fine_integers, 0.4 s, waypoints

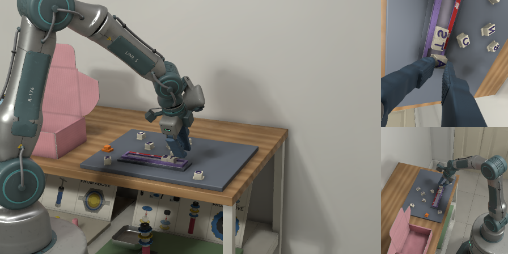R 418 -334 73, 39 -9 -92, 89 -20 40, 18. Base. Camera -1210 -671 739, 92 18 -34, 18 -98 -2
41827,-33427,7286,21789,17485,3649,1847,0,0,0

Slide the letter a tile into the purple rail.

41707,-33295,6991,21894,17477,3603,1692,19,6,2
